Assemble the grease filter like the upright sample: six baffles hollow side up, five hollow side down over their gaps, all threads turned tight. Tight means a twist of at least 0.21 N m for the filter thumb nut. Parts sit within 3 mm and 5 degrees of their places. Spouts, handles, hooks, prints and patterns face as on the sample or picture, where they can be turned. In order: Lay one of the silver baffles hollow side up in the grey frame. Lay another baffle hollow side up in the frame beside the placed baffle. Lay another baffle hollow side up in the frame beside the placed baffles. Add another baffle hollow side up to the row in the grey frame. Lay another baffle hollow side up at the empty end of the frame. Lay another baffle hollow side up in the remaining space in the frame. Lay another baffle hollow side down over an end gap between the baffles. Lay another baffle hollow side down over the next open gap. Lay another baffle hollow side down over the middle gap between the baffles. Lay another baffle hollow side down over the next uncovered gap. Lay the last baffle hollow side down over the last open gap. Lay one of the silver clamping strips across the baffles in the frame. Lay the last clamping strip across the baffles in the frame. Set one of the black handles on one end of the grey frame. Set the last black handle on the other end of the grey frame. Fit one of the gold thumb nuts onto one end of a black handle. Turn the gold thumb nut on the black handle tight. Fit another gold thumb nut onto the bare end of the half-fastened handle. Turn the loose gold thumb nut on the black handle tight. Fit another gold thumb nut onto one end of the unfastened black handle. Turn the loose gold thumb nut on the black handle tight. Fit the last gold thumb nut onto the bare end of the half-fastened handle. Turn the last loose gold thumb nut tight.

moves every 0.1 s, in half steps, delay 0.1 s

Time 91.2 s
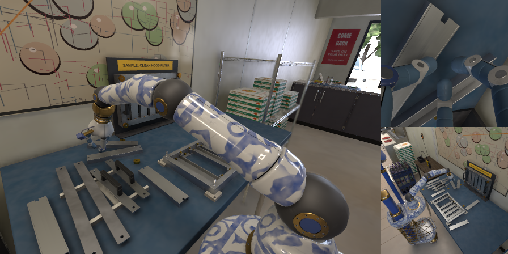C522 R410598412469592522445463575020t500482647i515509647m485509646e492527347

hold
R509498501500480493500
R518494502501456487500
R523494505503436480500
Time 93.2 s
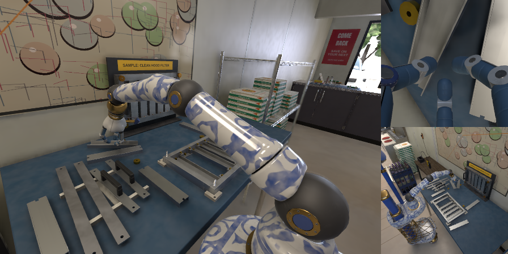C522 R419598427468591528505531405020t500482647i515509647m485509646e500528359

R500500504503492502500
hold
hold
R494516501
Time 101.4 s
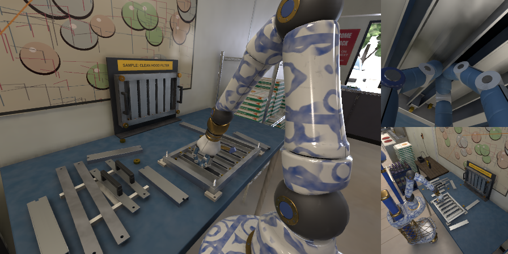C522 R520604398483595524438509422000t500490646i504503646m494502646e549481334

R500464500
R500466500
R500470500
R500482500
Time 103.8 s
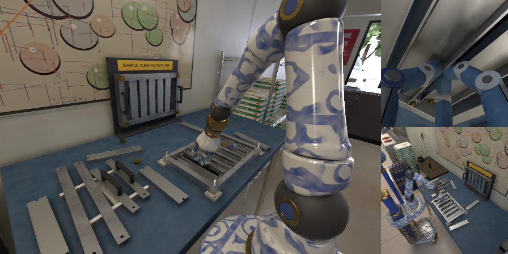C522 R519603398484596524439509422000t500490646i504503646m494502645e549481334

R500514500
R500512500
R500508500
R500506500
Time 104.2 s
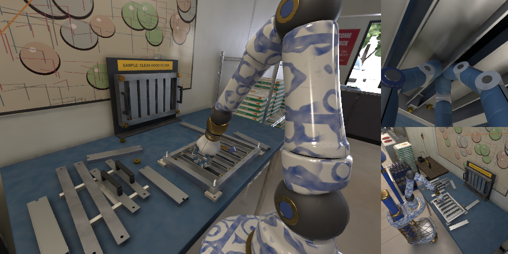C522 R520605398484596524439509421000t500489646i504503646m494502646e549482336

hold
hold
R501500498503500499500
R501496498
R501494498
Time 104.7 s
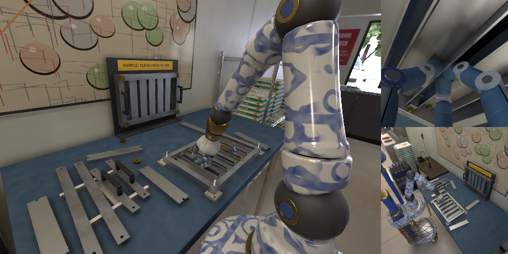C522 R520604398484596524439510421000t500489646i504503646m494502645e549482335

R500496500502500501500i480488484
R500500500i480488485
R500504500
R500506500
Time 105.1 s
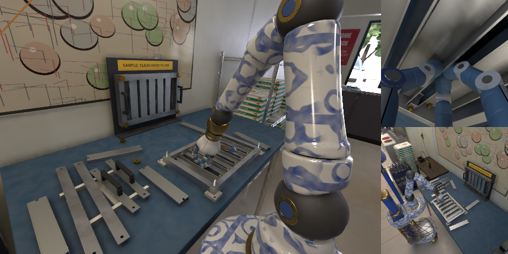C522 R520604398483595525439510421000t500489646i504503646m494502645e549482335

R500506500
hold
hold
R500492500
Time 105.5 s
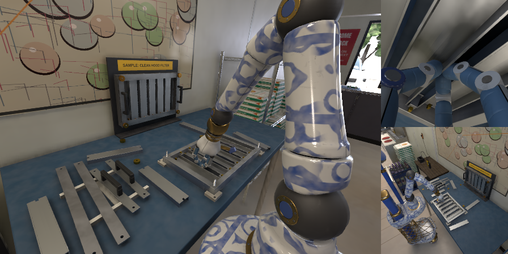C522 R520605398483596525439510421000t500489646i504503646m494502646e549482336

R500478500
R500466500
R500464500
R500466500
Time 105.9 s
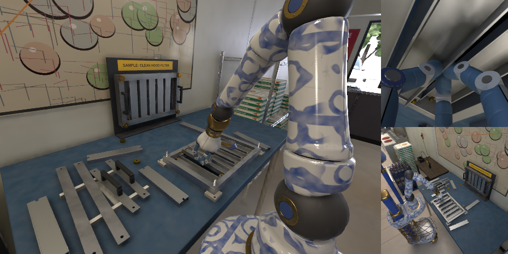C522 R520599398483595525439510421000t500489646i504503646m494502645e550480331

R500470500
R500482500
hold
hold
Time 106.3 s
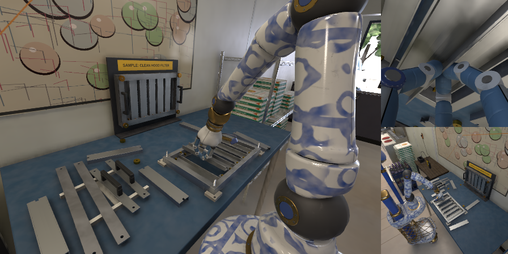C522 R520595398483595525439510421000t500489646i504503646m494502645e551479328

hold
R500498500496498495500
R501500498494498491500
R500500500495500492500
hold
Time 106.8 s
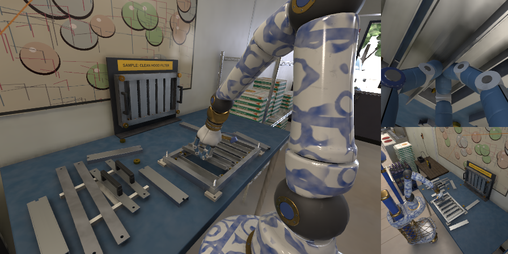C522 R520595398487597522440510421000t500489646i504503646m494502645e550480329

hold
hold
R500504500
R500510500
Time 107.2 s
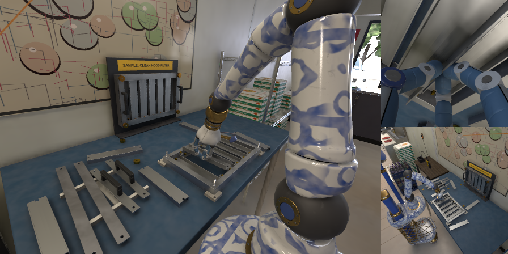C522 R520595398488597522440510421000t500489646i504503646m494502645e550480329

R500510500
R500508500
R499508502e490502505
R495508504
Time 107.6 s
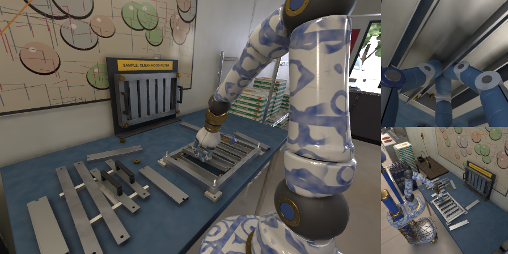C522 R520598398487597522440510421000t500489646i504503646m494502645e549480331

R496508502
R500512500501500503500
R501516498503500507500
R504520498506500506500
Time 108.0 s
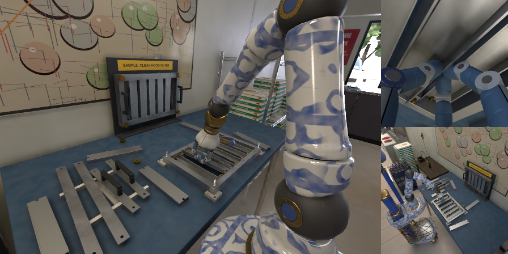C522 R519600399485596522440509421000t500489646i504503646m494502645e548481333

R504518498505500503500
R503516499503500502500
R500516500
R500514500
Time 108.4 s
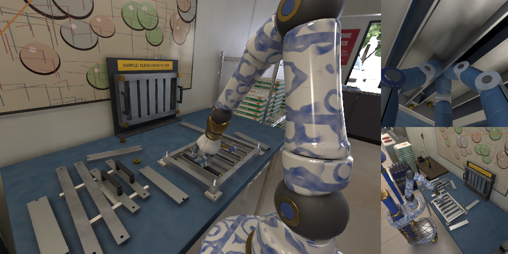C522 R520604398484595525439510421000t500490646i504503646m494502645e548482335

R500508500
hold
R500506500500500500500
hold
Ri481488484
R500504500
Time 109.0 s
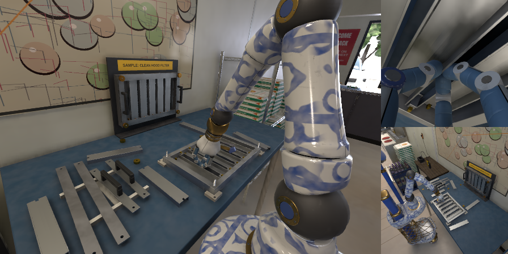C522 R520605398483596524440510421000t500489646i503503646m493502646e548482336

R500500500
R500498500
R501496498501500498500t500515492
R501496498
R500500500
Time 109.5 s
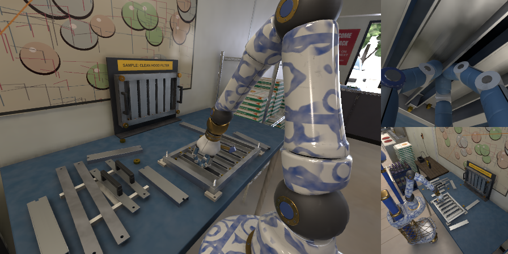C522 R520604398484596524440510421000t500489646i504503646m494502645e548482335

R500504500
R500504500
R500506500
hold
hold
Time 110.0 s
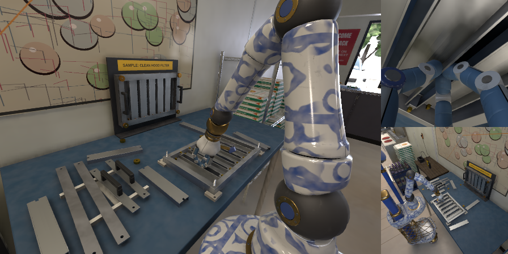C522 R520605398484596524440510421000t500489646i504503646m493502645e548482335

Rt500508496i490494493m511495493
R500504500t500501500i500501500m501500500
R500502500t500499500i501501500m499500500
R500500500t500499500i502501500m499501500
R500496500t500498499i502501500m499501499
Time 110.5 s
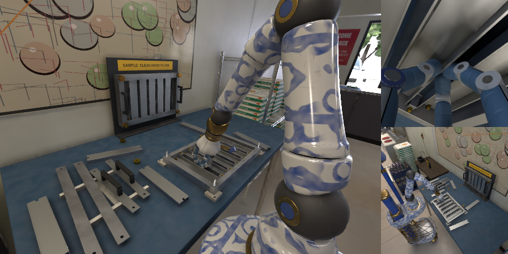C522 R520605398484596524440510421002t500487647i504504646m491503646e548482335

R500492500t500498499i503502500m499501499
R500482500t500497499i504502500m498501499
R498470499t500498500m499501500
R495456497t500493500i510505500m493505501
